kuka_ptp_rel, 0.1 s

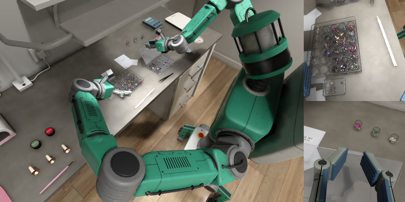R joints 131 22 47 116 -136 -65 -61, 616 -160 104, 89 -9 -44, -11 -99 0, 22. L joints 124 46 52 87 -10 -63 96, 542 208 128, -8 -82 -57, -100 10 0, 116. Torso joints 68. Base. Camera 164 592 749, 27 -52 -81, -84 -53 6

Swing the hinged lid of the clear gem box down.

R: PTP_REL {A1 -0.23, A2 0.21, A3 0.20, A4 0.54, A5 -1.14, A6 -0.97, A7 0.63}
R: GRIP(12.4)
L: PTP_REL {A1 0.05, A2 -0.04, A3 0.01, A4 -0.04, A5 0.01, A6 -0.04, A7 0.06}
